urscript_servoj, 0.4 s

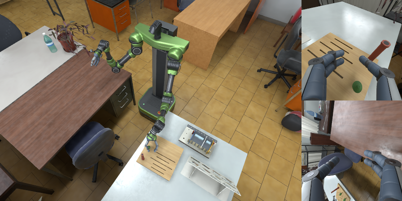R joints 52 38 139 60 -95 161, 483 -470 1157, 70 -9 -71, -69 -32 -65, 60, tips 0 -39 145, 12 38 146, -12 38 146. L joints 18 34 78 33 -55 81, 821 440 880, 69 45 -57, 56 -83 2, 36, tips 0 27 146, 12 -26 146, -12 -26 147. Torso joints 459. Base. Camera 1208 698 2386, -46 -31 -84, -54 84 -1
servoj([0.9145, 0.6674, 2.4209, 1.0517, -1.6659, 2.8021]) # right
rq_move(135) # right
set_thumb([0.000, -0.039, 0.145]) # right
set_index([0.012, 0.038, 0.146]) # right
set_middle([-0.012, 0.038, 0.146]) # right
servoj([0.3148, 0.5951, 1.3641, 0.5828, -0.9619, 1.4073]) # left
rq_move(183) # left
set_thumb([0.000, 0.027, 0.146]) # left
set_index([0.012, -0.026, 0.146]) # left
set_middle([-0.012, -0.026, 0.147]) # left
set_torso([0.459])
set_base([0.000, 0.000, 0.0000])

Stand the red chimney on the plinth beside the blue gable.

servoj([0.9154, 0.6676, 2.4216, 1.0529, -1.6661, 2.8028]) # right
rq_move(134) # right
servoj([0.2442, 0.6618, 1.1743, 0.7301, -0.8691, 1.1599]) # left
